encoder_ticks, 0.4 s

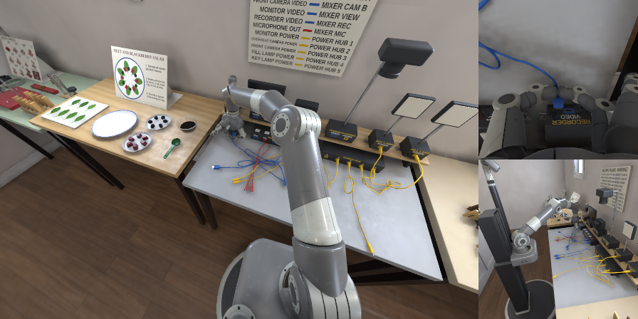R joints -19 57 29 60 -47 79 -60, 660 406 25, 2 5 -100, 11 99 5, 0, tips 0 -13 158, 30 120 161, 0 9 160, -30 117 163. Torso joints 659. Base. Head 16 52. Camera 12 178 701, 59 17 -79, 28 -96 0
1832,2696,2383,2726,1513,2942,1360,0,0,-13,158,30,120,161,0,9,160,-30,117,163,659,0,0,2048,2231,2639

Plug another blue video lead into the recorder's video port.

1829,2715,2379,2694,1509,2953,1341,0,0,-10,156,30,117,164,0,4,157,-30,116,164,659,0,0,2048,2232,2639
